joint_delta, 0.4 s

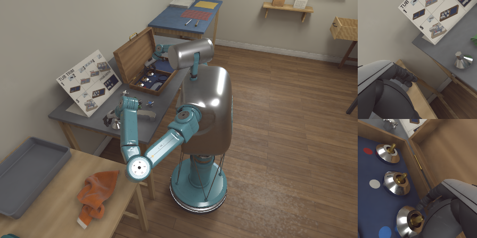R joints 83 78 -83 69 118 -50 -49, 525 -548 844, 0 0 -100, 90 45 -1, 37, tips 15 11 124, 15 82 126, 6 45 63. L joints 82 64 -45 136 74 -93 51, 442 239 1022, 0 0 -100, -98 21 0, 96, tips 15 12 123, 21 -106 124, 4 -106 125. Torso joints 226. Base. Camera -1 936 1824, 13 -71 -69, -98 -20 1

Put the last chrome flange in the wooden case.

R498499500499501502499499t500499500i500501500m500500500 B500500500
